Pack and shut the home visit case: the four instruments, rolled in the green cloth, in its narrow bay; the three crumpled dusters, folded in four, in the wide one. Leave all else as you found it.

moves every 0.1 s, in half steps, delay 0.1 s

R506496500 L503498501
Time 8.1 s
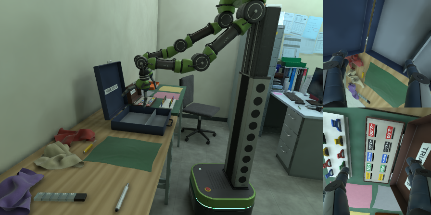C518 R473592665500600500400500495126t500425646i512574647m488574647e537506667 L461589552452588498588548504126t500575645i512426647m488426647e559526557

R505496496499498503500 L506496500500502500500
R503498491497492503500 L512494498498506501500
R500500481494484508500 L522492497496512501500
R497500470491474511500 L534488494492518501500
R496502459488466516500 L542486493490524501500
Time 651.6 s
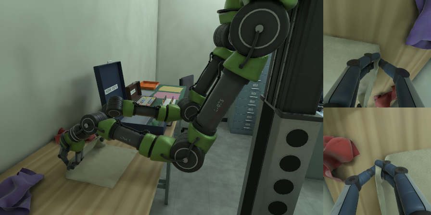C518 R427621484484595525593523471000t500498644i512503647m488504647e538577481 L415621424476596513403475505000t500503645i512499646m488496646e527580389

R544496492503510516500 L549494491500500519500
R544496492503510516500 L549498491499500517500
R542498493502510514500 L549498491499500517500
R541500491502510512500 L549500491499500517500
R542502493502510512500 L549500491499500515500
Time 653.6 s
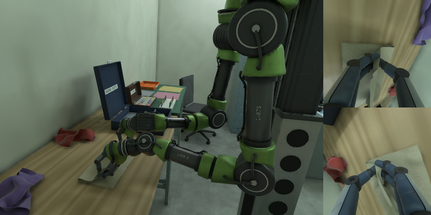C518 R455623479466587536574548454000t500498644i512503647m488504647e567585484 L448623417445583511417444505000t500503645i512498646m488495647e571584373

R524506497499504504500 L530506495499498504500
R524508497 L528506495
R522506495501504502500 L524506497499498504500
R516504497 L518504496
R512502498 L514504498
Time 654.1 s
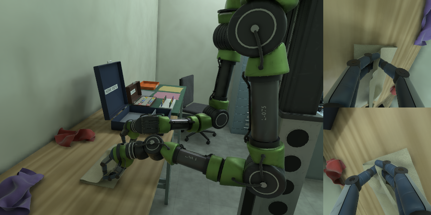C518 R460625478465586536572550452000t500498644i512503647m488504647e571585485 L453625416443581511419442505000t500503645i512498646m488495647e576583370

R508502499501502502500
hold
hold
Lm500524486
hold
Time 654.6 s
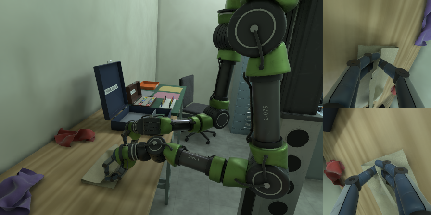C518 R461626478465586537571550451000t500498644i512503647m488504647e571586486 L454626416442581510419441505000t500502644i512498646m488495647e577583369

hold
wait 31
R504500501 L504500499
R509500501 L506500498
R513502502 L508500498
R516502503 L508500498
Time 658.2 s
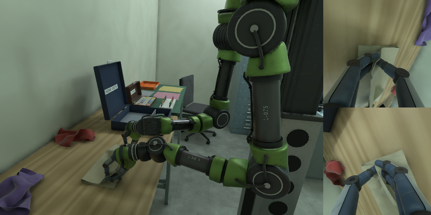C518 R462626478465586537571550451000t500498644i512503647m488504647e572586486 L455626415442581510419441505000t500502644i512498646m488495647e577583369

R514502504 L510502497
R512500505
R509500503 L506502498
R507500502 L504500499
hold
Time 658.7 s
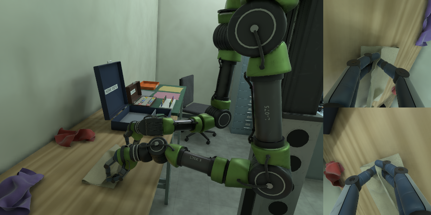C518 R464626478465586537571550451000t500498644i512503647m488504647e574586487 L456626415442581510419441505000t500502644i512498646m488495647e578583368

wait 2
Rt500524484i500479488m500479488 Lt500475483i500520488m500521488
Rt500508493i500493494m500493494 Lt500490493i500507495m500508495
Rt500489500i500510499m500509499 Lt500509499i500491499m500493499
Rt500482501i500515500m500515500 Lt500515501i500485500m500488500
Rt500480503i500517501m500516501 Lt500517502i500483501m500488500
Rt500487502i500512501 Lt500513502
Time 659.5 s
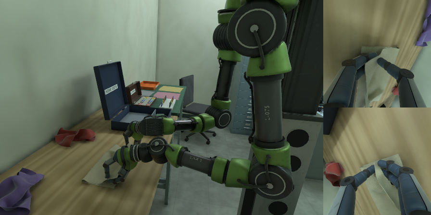C518 R464626478465586537571550451009t500487644i512513646m488513646e574586487 L456626415442581510419441505006t500512644i512489646m488488646e579582368

Rt500496500i500504500m500504500 Lt500505501i500496501m500497501
Lt500500501
Rt500501500m500499500 Lt500498500m500501500
Ri500499500 Li500501500
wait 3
R504498501t500496500i500504500m500504500 L504498499t500508500i500493500m500492500
R508498499 L508498498
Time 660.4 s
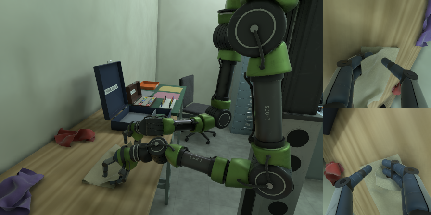C518 R464626478465586537571550451023t500479645i512519646m488519647e574586487 L456626415442581510419441505018t500518645i512482647m488483646e579582368

R515498500t500497500m500503500 L514498498
R521498500 L520498496
R525498500 L525498494
R528498502 L529498493m500499500
R530498501 L529498493
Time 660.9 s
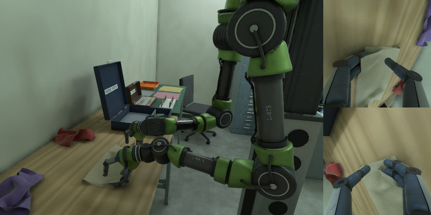C518 R467626478465586537571550451030t500476646i512523646m488523647e576586488 L459626414442581510419441505033t500526646i512476647m488476646e581582367

R532498500 L531498492
R534496500497498499500 L531498492
R536494501 L533494492499500498500
R537490505496496499500 L533490492501498496500
R537486505496494499500 L534484489499496492500
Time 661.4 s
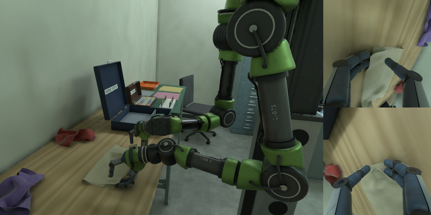C518 R473625478465586536572549451030t500476646i512523646m488523647e582585491 L465626412442581510419442505033t500526646i512475647m488475647e586580363

R538482507495494497500 L532480488499494490500
R536476507495494497500 L529476487498494488500
R530466507490492495500 L521466487500490485500
R523458512489492493500 L514456485500486481500
R512444513484490490500 L503444484501480477500
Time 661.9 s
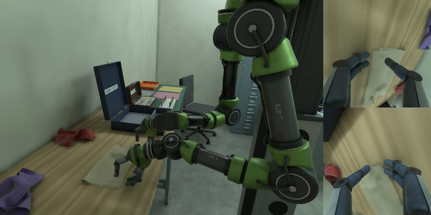C518 R480622479465588531574547452030t500476646i512523646m488523647e588585495 L470622410447585508415447502033t500526646i512475647m488475647e588578361

R507438515484490488500 L497436484502476472500
R502434514483490486500 L493434485502476472500
R500440513486492488500 L494440487502478474500
R499452511489494491500 L496452489502484479500
R501466508492496494500 L498466492501488485500
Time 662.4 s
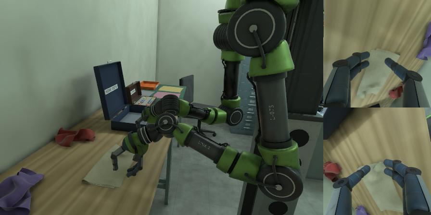C518 R482610482470594519581535453030t500476646i512523646m488523647e590585494 L470610407462592502408462488033t500526646i512475647m488475647e581581366

R501480504
L501490497
hold
hold
hold
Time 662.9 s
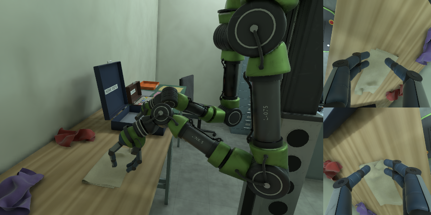C518 R481606483473595515583531453030t500476646i512523646m488523647e589585492 L470606406468595501407469483033t500526646i512475647m488475647e577583369

L500498500
R503490501e497494499 L500490500e498494501
R503474501e497478499 L502474499e498478501
R503454501e497462499 L502454499e498462501
R502438499e495450497 L503438501e496450501
R502434499e495446497 L503434501e496446501
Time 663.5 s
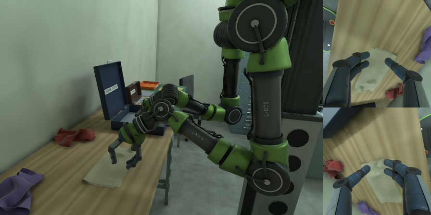C518 R481602483473595515583531453030t500476646i512523646m488523647e589582492 L470602406468595501407469483033t500526646i512475647m488475647e577580369

R502436499e496446499 L503436501e498446501
R502444499e497446499 L502444499e500446500
R502448499e500446500 L502446499e500446500
R502452499e502446499 L502452499e502446499
R502464499e504450501 L502464499e504448499
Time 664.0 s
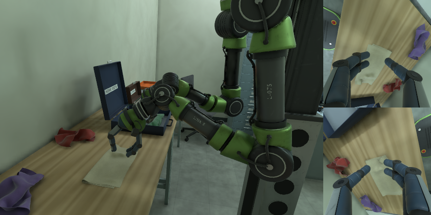C518 R481590483473595515583531453030t500476646i512523646m488523647e588572492 L470590406468595501407469483033t500526646i512475647m488475647e576570369

L502480499
hold
hold
hold
R503498503 L498500501499496498500i500501500
R502498506497500499500 L497504503501492497500t500499500m500501500
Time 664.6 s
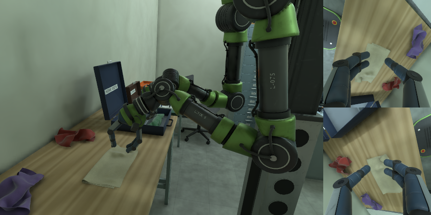C518 R481586483473595515583531453030t500476646i512523646m488523647e589565492 L470586406468595501407469483033t500526646i512475647m488475647e577563369

R504498511497502499500 L489512506501484496500
R503500516496504499500 L483518507500476494500
R505500522494506502500 L478524509499468492500
R504502526492508502500 L474530510501462489500
R505500528492508502500 L472532511501458489500
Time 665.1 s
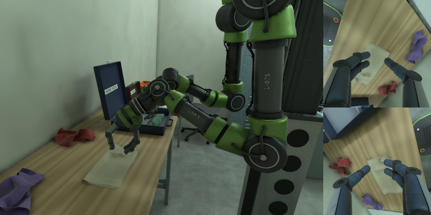C518 R482586485473595514582530451030t500476646i512523646m488523647e590565492 L468589407471596498408472472032t500525646i512476647m488476646e571565371

R507502527492508502500 L470532512503456489500
R507502529492508502500 L472532511503456489500
R507502529492508502500 L472532511503456489500
R505500528492508502500 L472532511503456489500
R505500528492508502500 L470532512505456488500
